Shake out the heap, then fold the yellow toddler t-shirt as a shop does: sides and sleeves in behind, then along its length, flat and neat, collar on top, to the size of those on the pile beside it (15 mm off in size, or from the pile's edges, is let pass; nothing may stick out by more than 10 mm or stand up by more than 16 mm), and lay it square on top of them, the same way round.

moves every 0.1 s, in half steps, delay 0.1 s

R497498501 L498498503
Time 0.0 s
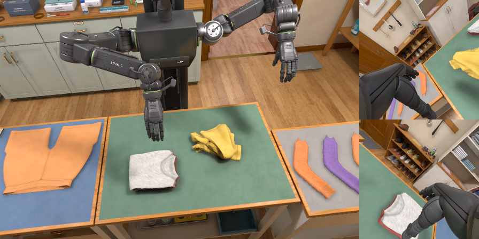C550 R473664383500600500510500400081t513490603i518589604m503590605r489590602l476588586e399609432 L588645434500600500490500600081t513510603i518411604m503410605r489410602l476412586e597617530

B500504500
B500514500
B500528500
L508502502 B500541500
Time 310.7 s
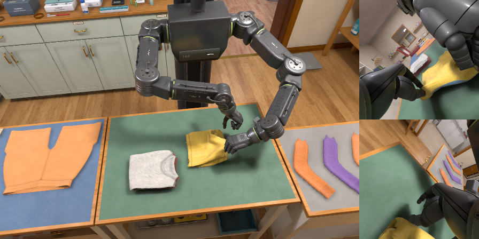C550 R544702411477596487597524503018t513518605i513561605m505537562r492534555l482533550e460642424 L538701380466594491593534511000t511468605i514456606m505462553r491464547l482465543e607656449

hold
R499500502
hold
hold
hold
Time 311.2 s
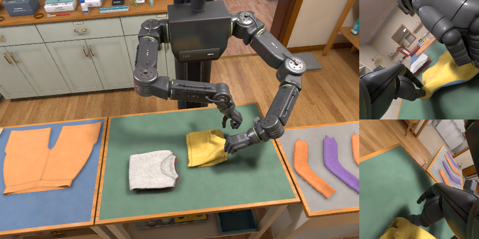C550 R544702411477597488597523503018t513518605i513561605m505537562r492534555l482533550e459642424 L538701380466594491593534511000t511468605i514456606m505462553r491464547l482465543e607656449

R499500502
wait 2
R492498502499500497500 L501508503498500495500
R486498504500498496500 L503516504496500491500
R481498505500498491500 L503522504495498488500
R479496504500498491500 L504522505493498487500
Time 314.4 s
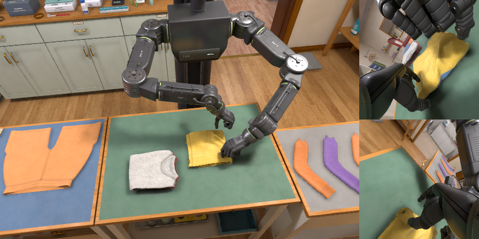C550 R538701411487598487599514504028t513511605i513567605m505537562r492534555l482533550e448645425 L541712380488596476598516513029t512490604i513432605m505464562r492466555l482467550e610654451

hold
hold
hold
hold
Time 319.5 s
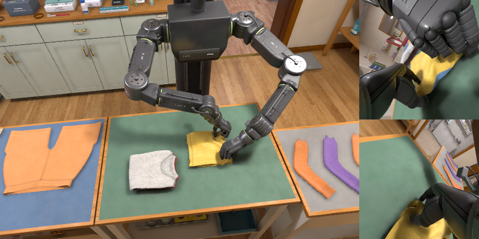C550 R535715409485598485599516504014t513521604i513559605m505536561r492534554l482533550e448650426 L539715380488596474598516513016t512481604i513441605m505464562r492466555l482467550e609655450

R494502503499500506500t501517495i501488496m500500497r500500498l501501498 L494502503500502504500m500500497r500500497l501500498
R495502502501500507500t502514495r500500498 L496504503500502504500t502489497i502514495m500500497l501500498
R493504501501500507500t502514495m500500497r500500498l500500498 L495506502500502504500r500500498l500500498
Rt501510497i501493498r500500498l500500498 L495506502500500504500t501491497i502511496m500500497r500500498l500500498
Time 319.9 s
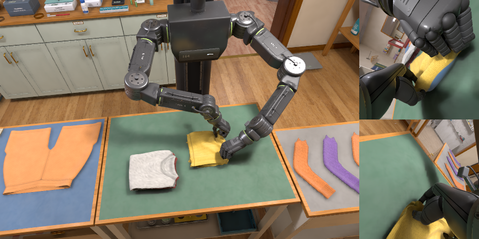C550 R533715409481597485598520503000t512529603i514547603m505537558r492534551l483533547e448650425 L538715380484595474597519512000t513469602i514452603m505464558r492466552l483467547e609657450

Rt501506499i501496500m500500497r500500498 Lt501494499i501508498r500500498l500500498
R496504500499502502500t501504499i500498500r500500498l500500498 Lt501497500i501505499m500500497r500500498
Rt501502500i500499500m500501498r500501499l500501499 Lt500499501i500503500m500499498r500499498l500499499
Rt501501500i500499500m500501500 Lt500499500i500502500m500499499r500499499
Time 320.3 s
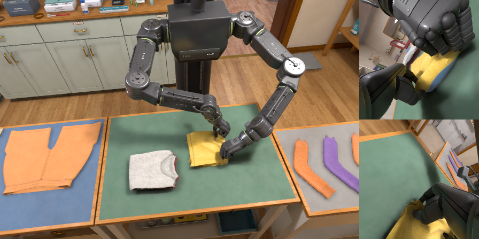C550 R533715409479597485598522503000t512530603i514548604m506537555r492534549l482533545e449649425 L538715380482595473597522512000t513470603i514452604m506464555r492467549l482467545e609658451

Rt501500500i500500501m500500502r499501501l500501501 Lt501500500i500501500m500499501r499498500
Ri500499500m500499503r499500502l500500502 Lt501499500m500500503r500499502l500500501
Rt501506499i501493498 Lt501492498i501507498l500500502
Rt502513496i502486495 Lt502485495i502513495m500500501r500500501l500500501
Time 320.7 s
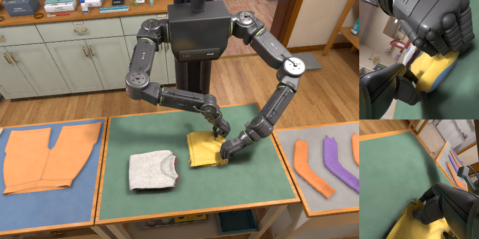C550 R533715409478596485597522503001t512530603i513550605m506537556r491535550l482534546e449649425 L538715380482595473597522512002t512472604i514453604m506463556r492465550l482466545e609658451

Rt502517494i503483493m500501498r500501499l500500498 Lt503481493i503516493m500500499r500500499l500499499
Rt502517493i503483492m500500498r500501498 Li503516493m500500498r500500498
Rm500500498 Lm500500498l500499498
Ri501483492m500501498r500501498l500501499 Li503516493m500499498r500499498
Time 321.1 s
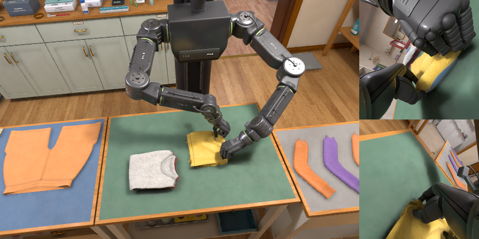C550 R533715409478596485597522503000t513532603i517547604m506537555r491535549l482534544e449649425 L537715380482595473597522512000t512470604i514454604m506463555r492465549l482465544e608658451

Rl500501499
hold
Lt502482493
Rr500500499 Li503517493
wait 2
Rt504517494 Lt503481493i503517492
hold
R497500501501500498500 L499502502
R496490503501498494500 L497492501500500496500
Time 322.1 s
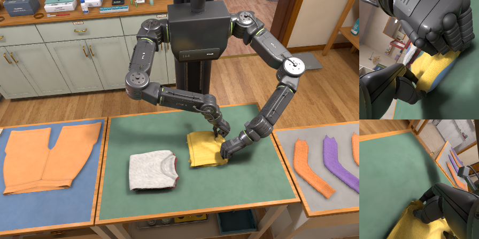C550 R533715409478596485597522503000t511532603i514547604m506538553r491536547l481535543e449649425 L537715380482595473597522512000t512470604i514454604m506462553r492464547l482465543e608658451

R495478502501498489500 L497482501502500492500
R495470504501498489500i503482492 L496472500500500491500i503518492
R494466506500498491500t503513495i502486494m500500499 L495466502502500492500t502484494i503514494m500500499
R496464507t502507498i501491497 L495462502t501491497i501508497l500500499
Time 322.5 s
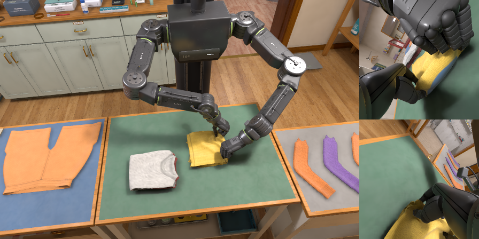C550 R533712409483597486598518504000t511532603i514548605m506538553r491536547l481535543e446649426 L537713380485595474598518512000t512470604i514454604m506462553r492464547l482465543e609655450

R495466504t502506498i501492497 L495464502
R496466503501500498500 L493466501i498507497
R494466503 L493466501
R494466503i501492498 L493466501
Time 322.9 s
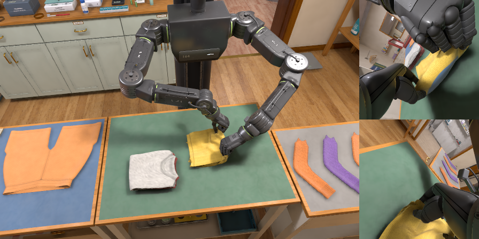C550 R532706409485598485599516504000t511531603i513548605m506538552r491536547l481535543e444646426 L536707380487596475598516512000t512470604i514454605m506462552r492464547l481465542e609651449

R492470502 L493468501e497480494
R495480502 L495478502
hold
Rt502508498
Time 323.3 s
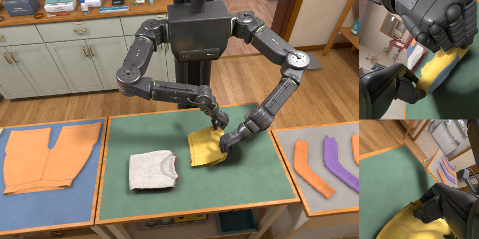C550 R531701410486598486599515504000t511531603i513548605m506538552r491536547l481535543e442644426 L535702379487596475598516512000t512470604i514453605m506462552r492464547l481465542e609648448

hold
hold
Ri501491497
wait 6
R496480503499500497500 L495478502498500499500
R494460503 L493458501
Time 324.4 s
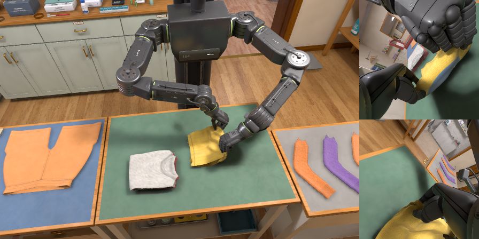C550 R531701409486598486599515504000t511531604i513548605m506538552r491536547l481535543e442644426 L535701379487596475598516512000t512470604i514453605m506462552r492464547l481465542e609648448

R491446504498500495500 L488442500499498497500
R489444503498500495500e485472503 L487442502
R487444502499500493500e476472505 L486442501500498496500
R486442501 L486442501
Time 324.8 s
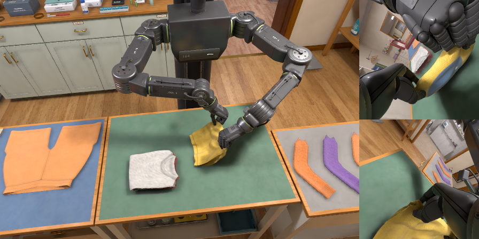C550 R530692410489598485599512504000t511531604i513548605m506538552r491536547l481535543e439640426 L534692379489596474598515513000t512470604i514453605m506462552r492464547l481465542e609643448

R486442501501498494500 L484442500500498496500e488462489
R487442499501498494500 L484440500500498496500
R486444501501498494500 L482440499501498494500
R484444500501500494500 L481442501
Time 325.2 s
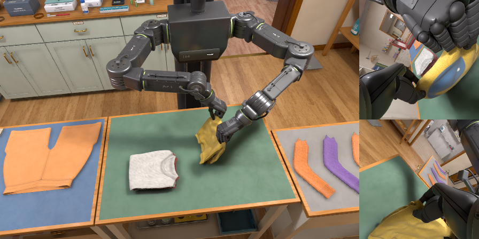C550 R527682409493599485600508505000t511531604i513548605m506538552r491536547l481535543e436636427 L531682379491596474598512514000t512470604i514454605m506462552r492464547l481465542e608636446

R482442499500500496500 L481444501501500494500
R480444498500500496500 L480444498
R480444496 L480444496500498496500
R479446493 L478444495e473470487
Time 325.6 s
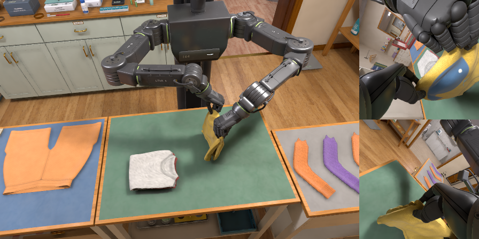C550 R524672409496599485600505505000t511531604i513548605m506538552r491536547l481535543e432632429 L528672378495597475599509514000t512470604i514454605m506462552r492464547l481465542e605631445

R478446490 L475446491e472470489
R479450488 L478450490e472474489
R485464494 L483464493
hold
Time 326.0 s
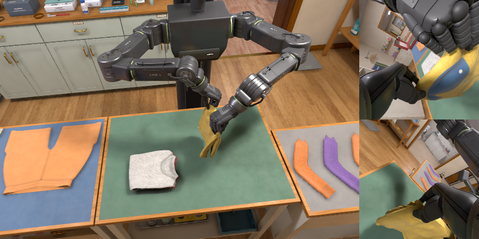C550 R521663407496599486600505505000t511531604i513548605m506538552r491536547l481535543e429629430 L524663376496597475599508515000t512470604i514454605m506462552r492464547l481465542e600625443

hold
hold
hold
hold
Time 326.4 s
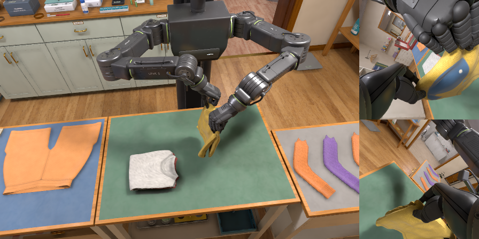C550 R520662407496599486600505505000t511531604i513548605m506538552r491536547l481535543e429628431 L523662376496597475599508515000t512470604i514454605m506462552r492464547l481465542e599624442

hold
hold
hold
hold
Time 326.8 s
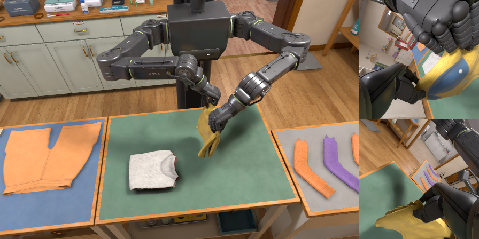C550 R520662407496599486600505505000t511531604i513548605m506538552r491536547l481535543e429628431 L523662376496597475599508515000t512470604i514454605m506462552r492464547l481465542e599624442

hold
hold
hold
hold
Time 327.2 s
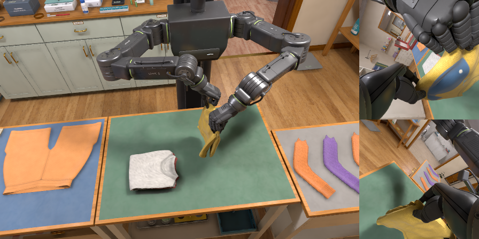C550 R520662407496599486600505505000t511531604i513548605m506538552r491536547l481535543e429628431 L523662376496597475599508515000t512470604i514454605m506462552r492464547l481465542e599624442

hold
hold
R485498494499500497500 L485498494498500499500
R470498483500498496500 L469496485497500496500
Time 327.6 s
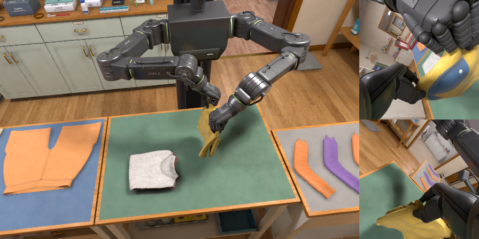C550 R520662407496599486600505505000t511531604i513548605m506538552r491536547l481535543e429628431 L523662376496597475599508515000t512470604i514454605m506462552r492464547l481465542e599624442

R457498478499498493500 L457496478498498495500
R454498476500498491500 L453496478498498495500i501509497
R455496477 L454496476498496495500t502488496i501511496
R457496478501500494500e470506517 L455496477496496495500t502486495i502513495
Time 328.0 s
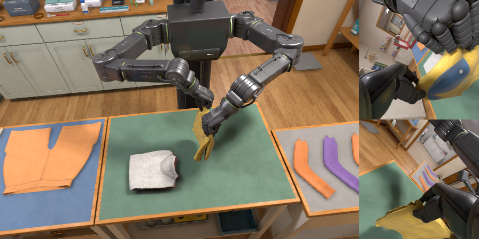C550 R513662402501599486600500506000t511531604i513548605m506538552r491536547l481535543e424630433 L516662372498597474599506516000t512470604i514454605m506462552r492464547l481465542e592624439

R457498478501500494500 L457496478496496495500t502484495i502515494
R459496479501500494500 L461496480496498495500t503482493i503516492
R471496486500498496500 L473496487t503480492i503518491
L485498494
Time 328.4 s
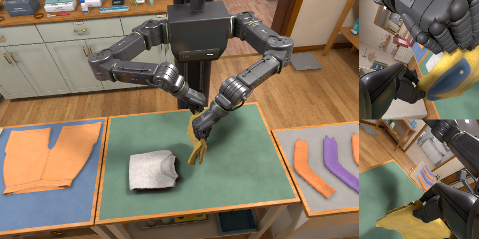C550 R506661398504599486600496506000t511531604i513548605m506538552r491536547l481535543e418632436 L509661367502596473598503517000t511470604i514455605m506462552r492464547l481465542e582623436

L497498501t503482493i503515493
R503498502 Lt502489496i501509496
Lt502491497i501508497
hold
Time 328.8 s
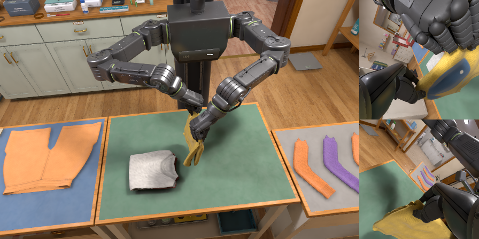C550 R505661398505599486600496507000t511531604i513548605m506538552r491536547l481535543e417632437 L508661367502596472598503517000t511470604i514454605m506462552r492464547l481465542e580623436

hold
hold
R503498504 L503498502
hold
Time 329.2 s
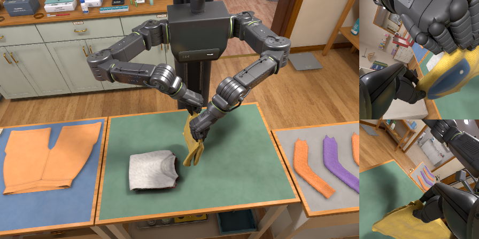C550 R505661397505599486600496507000t511531604i513548605m506538552r491536547l481535543e417632437 L508661367502596472598503517000t511471604i514454605m506462552r492464547l481465542e580623436

hold
R503498502 L503498504
hold
hold
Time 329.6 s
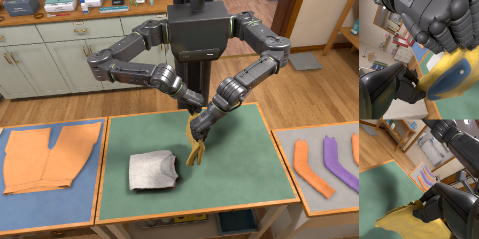C550 R505661398505599486600496507000t511531604i513548605m506538552r491536547l481535543e417632436 L508661367502596472598503517000t511471604i514454605m506462552r492464547l481465542e580623436

hold
R503498504 L503498504e497494501 B500499500
R505498503 L505500503 B500498500
R507498504 L507498504 B500497500
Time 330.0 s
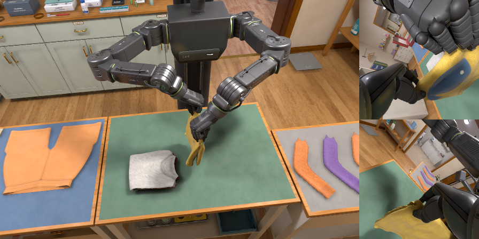C550 R505661398505599486600496507000t511531604i513548605m506538552r491536547l481535543e417632436 L508661367502596472598503517000t511471604i514454605m506462552r492464547l481465542e580623436

R508498502 L510500503 B500496500
R511500504 L513498505 B500495500
R514500503 L514500503 B500495500
R516500504 L516498504 B500494500
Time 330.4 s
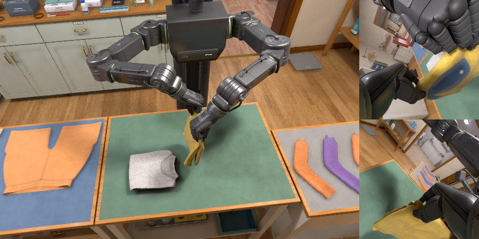C550 R505661397505599486600496507000t511531604i513548605m506538552r491536547l481535543e417632436 L508661367502596472598503518000t511471604i514454605m506462552r492464547l481465542e580622436

R520498504 L519498506 B500492500
R520498504 L522498505 B500491500
R520498504 L522498505 B500491500
R525498505 L525500505 B500490500
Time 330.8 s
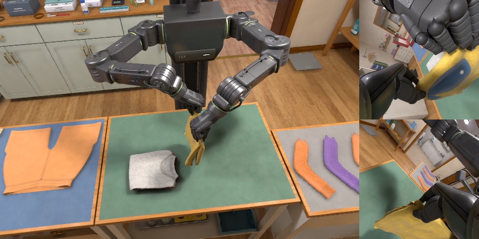C550 R505661397505599486600496507000t511531604i513548605m506538552r491536547l481535543e416632434 L508661367502596472598503518000t511471604i514454605m506462552r492464547l481465542e579622437

R529498505 L529500505 B500489500
R529498505 L529498505 B500488500
R531500506 L529498505 B500487500
R531500506 L531498506 B500486500
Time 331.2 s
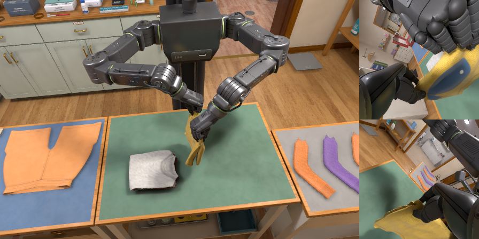C550 R505661398505599486600496507000t511531604i513548605m506538552r491536547l481535543e415632432 L508661367502596472598503517000t511471604i514454605m506462552r492464547l481465542e579623437

R534498505 L534498505 B500486500
R536498506 L536498506 B500485500
R537498507 L537498507 B500485500
R537500507 L540498506e523498508 B500484500
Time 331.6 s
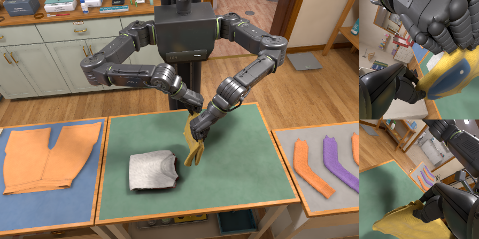C550 R505661398505599486600496507000t511531604i513548605m506538552r491536547l481535543e413631429 L508661367502596472598503517000t511471604i514454605m506462552r492464547l481465542e577623438

R538498505 L540498506 B500484500
R540498506 L540498506 B500483500
R542498507 L540500506 B500483500
R542498507e536494488 L542498507 B500483500
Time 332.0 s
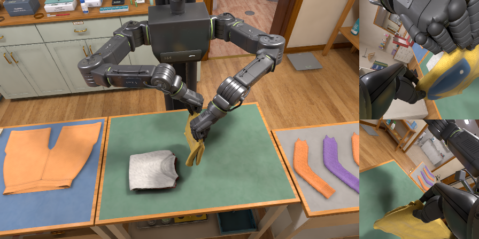C550 R505661398505599486600496507000t511531604i513548605m506538552r491536547l481535543e412630426 L508661367502596472598503517000t511471604i514454605m506462552r492464547l481465542e576623440

R543498505e535490490 L543498505 B500483500
R543498505 L543498505 B500482500
R543500505 L543498505 B500482501
R540500506 L542498507 B500482501
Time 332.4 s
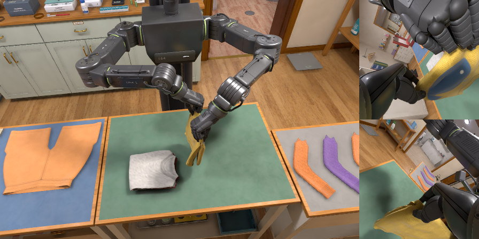C550 R506661398505599486600496507000t511531604i513548605m506538552r491536547l481535543e411629424 L508661367502596472598503517000t511471604i514454605m506462552r492464547l481465542e573624441

R542498507 L542498507 B500482500
R544498508 L543500505 B500482500
R543498505 L542500507 B500482500
R543498505 L542500507 B500483500
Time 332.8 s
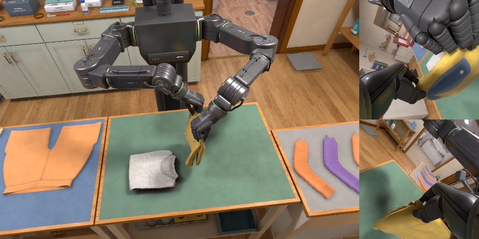C550 R506661398505599487600496507000t511531604i513548605m506538552r491536547l481535543e410628421 L509661367502596472598503518000t511471604i514454605m506462552r492464547l481465542e570625443

R540498506 L542498507e517496511 B500483500
R540498506 L541498505e515500511 B500483500
R537498507 L540498506e515500511 B500483500
R537498507 L536498506 B500484500
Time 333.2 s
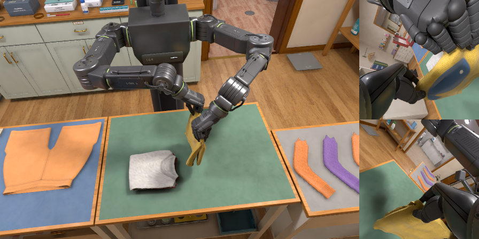C550 R506661398505599487600496507000t511531604i513548605m506538552r491536547l481535543e410628420 L509661367502596472598503517000t511471604i514454605m506462552r492464547l481465542e567625446

R537498507 L536498506 B500484500
R536500506 L536498506 B500485500
R534498505 L536498506 B500486500
R531498506e531496501 L531498506 B500486500
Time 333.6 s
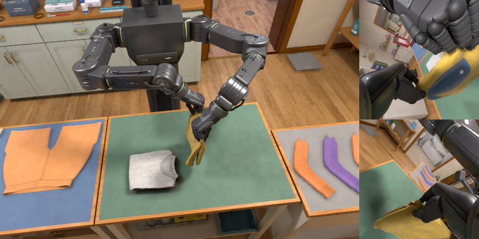C550 R506661398505599487600496507000t511531604i513548605m506538552r491536547l481535543e410628419 L509661367502596472598503517000t511471604i514454605m506462552r492464547l481465542e564626447

R531498506e533492502 L531498506 B500486500
R529498505 L528498504 B500487500
R525498505 L527498506 B500489500
R525498505 L525498505 B500489500
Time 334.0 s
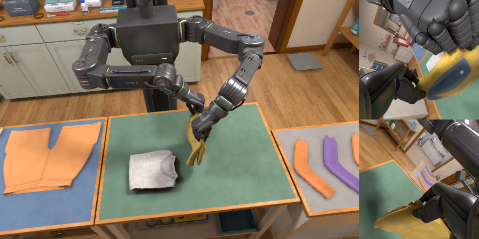C550 R506661398505599487600496507000t511531604i513548605m506538552r491536547l481535543e410627419 L509661367502596472598503517000t511471604i514454605m506462552r492464547l481465542e560627449

R525500505 L525498505 B500490500
R520498504 L520498504 B500491500
R518498505 L519498504 B500492500
R516498504 L516498504 B500492500
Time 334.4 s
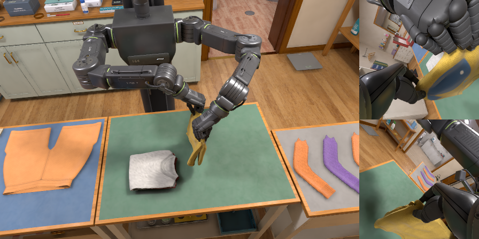C550 R507661398505599487600496507000t511531604i513548605m506538552r491536547l481535543e410627419 L510661367502596472598503517000t511471604i514454605m506462552r492464547l481465542e558628450

R514498503 L514498503 B500493500
R511498504 L510498503 B500495500
R508498502 L510498503 B500496500
R507498504 L507498504 B500496500
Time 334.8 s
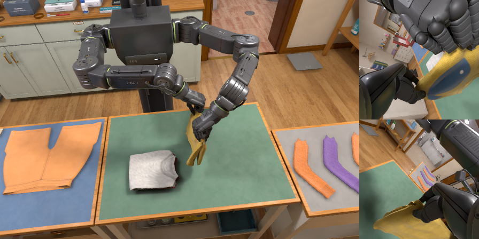C550 R507661398505599487600496507000t511531604i513548605m506538552r491536547l481535543e411627419 L510661367502596472598503518000t511471604i514454605m506462552r492464547l481465542e556628450

L505498503
R501498503
hold
R501500503
